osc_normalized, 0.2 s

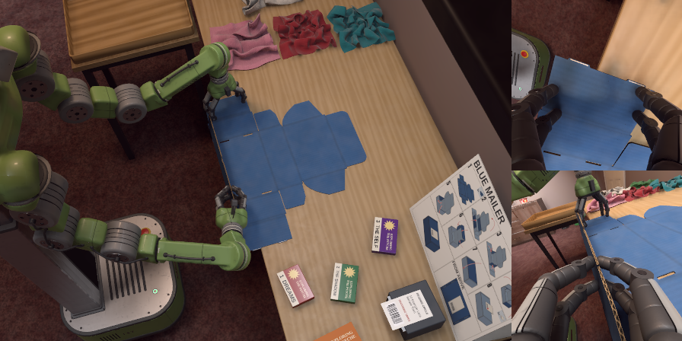R 521 -108 817, 14 94 -32, 96 -21 -20, 0, tips 18 -8 147, 18 6 146, -18 10 147, -18 -3 145. L 583 251 777, 0 0 -100, 94 34 0, 100, tips 18 58 147, 18 -58 147, -18 -57 147, -18 59 147. Base. Camera 529 -974 2398, 5 50 -86, 97 -24 -9

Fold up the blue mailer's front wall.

[0.096, -0.002, -0.042, 0.002, 0.479, -0.086, 1.00, 0.000, 0.000, 0.000, 0.000, 0.000, 0.000, 0.000, 0.000, 0.000, 0.000, 0.000, 0.000, 0.000, 0.000, 0.000, 0.000, 0.000, 0.000, -0.58, 0.000, 0.000, 0.000, 0.000, 0.000, 0.000, 0.000, -0.006, -0.005, 0.000, 0.000, 0.000, 0.000, 0.000, 0.000]
